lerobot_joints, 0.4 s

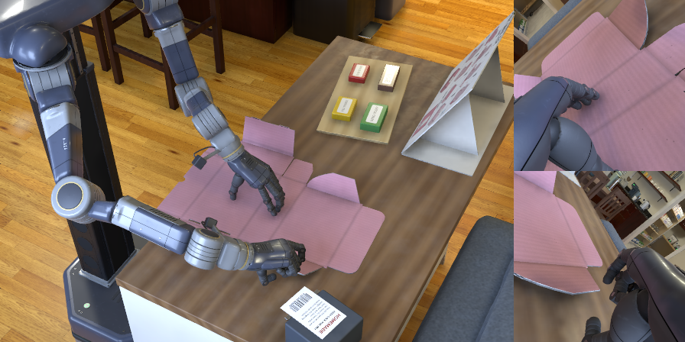R joints 39 62 -69 43 107 -48 -75, 690 -236 36, 30 19 -93, 59 73 34, 29, tips 16 16 107, 16 77 108, 6 44 75, -10 40 66, -21 39 60. L joints -25 29 -20 84 -16 -82 43, 508 -59 15, 4 -1 -100, -100 1 -4, 96, tips 17 13 122, 21 -105 124, 4 -106 125, -13 -107 122, -28 -103 103. Torso joints 605. Base. Camera 1186 -1169 1320, -38 63 -68, 88 48 -4
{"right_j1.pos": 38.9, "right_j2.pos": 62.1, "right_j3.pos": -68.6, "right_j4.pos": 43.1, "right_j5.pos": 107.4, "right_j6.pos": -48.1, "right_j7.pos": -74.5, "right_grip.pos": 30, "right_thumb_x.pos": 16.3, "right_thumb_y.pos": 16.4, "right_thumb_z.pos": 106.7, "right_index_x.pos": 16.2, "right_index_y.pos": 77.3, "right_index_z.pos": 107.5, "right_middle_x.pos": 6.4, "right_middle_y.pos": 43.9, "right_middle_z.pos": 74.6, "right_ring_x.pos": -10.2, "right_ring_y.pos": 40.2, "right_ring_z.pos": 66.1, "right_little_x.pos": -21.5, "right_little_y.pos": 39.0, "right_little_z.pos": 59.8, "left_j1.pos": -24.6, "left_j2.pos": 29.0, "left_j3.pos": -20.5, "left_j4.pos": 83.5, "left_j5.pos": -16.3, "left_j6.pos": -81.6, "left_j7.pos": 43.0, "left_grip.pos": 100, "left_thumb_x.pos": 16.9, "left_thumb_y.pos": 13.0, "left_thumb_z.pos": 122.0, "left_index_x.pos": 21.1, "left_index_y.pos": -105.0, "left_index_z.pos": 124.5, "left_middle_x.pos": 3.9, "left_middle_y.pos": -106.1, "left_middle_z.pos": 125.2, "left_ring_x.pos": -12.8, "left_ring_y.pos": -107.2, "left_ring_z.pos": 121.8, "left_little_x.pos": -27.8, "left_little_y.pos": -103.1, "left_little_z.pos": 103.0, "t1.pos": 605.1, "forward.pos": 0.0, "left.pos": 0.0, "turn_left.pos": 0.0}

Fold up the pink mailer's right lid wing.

{"right_j1.pos": 36.5, "right_j2.pos": 61.7, "right_j3.pos": -67.7, "right_j4.pos": 40.6, "right_j5.pos": 107.7, "right_j6.pos": -47.3, "right_j7.pos": -75.8, "right_grip.pos": 30, "right_thumb_x.pos": 16.6, "right_thumb_y.pos": 16.1, "right_thumb_z.pos": 106.4, "right_index_x.pos": 15.5, "right_index_y.pos": 76.9, "right_index_z.pos": 107.6, "right_middle_x.pos": 6.4, "right_middle_y.pos": 43.9, "right_middle_z.pos": 74.7, "right_ring_x.pos": -10.2, "right_ring_y.pos": 40.4, "right_ring_z.pos": 66.1, "right_little_x.pos": -21.2, "right_little_y.pos": 39.1, "right_little_z.pos": 59.3, "left_j1.pos": -24.1, "left_j2.pos": 27.8, "left_j3.pos": -20.6, "left_j4.pos": 82.7, "left_j5.pos": -15.7, "left_j6.pos": -80.4, "left_j7.pos": 42.1, "left_grip.pos": 91, "left_thumb_x.pos": 5.9, "left_thumb_y.pos": 6.0, "left_thumb_z.pos": 122.0, "left_index_x.pos": 21.4, "left_index_y.pos": -106.0, "left_index_z.pos": 124.0, "left_middle_x.pos": 4.5, "left_middle_y.pos": -93.7, "left_middle_z.pos": 127.1, "left_ring_x.pos": -13.0, "left_ring_y.pos": -106.9, "left_ring_z.pos": 121.7, "left_little_x.pos": -28.3, "left_little_y.pos": -104.1, "left_little_z.pos": 102.6, "t1.pos": 604.3, "forward.pos": 0.1, "left.pos": 0.0, "turn_left.pos": 0.0}
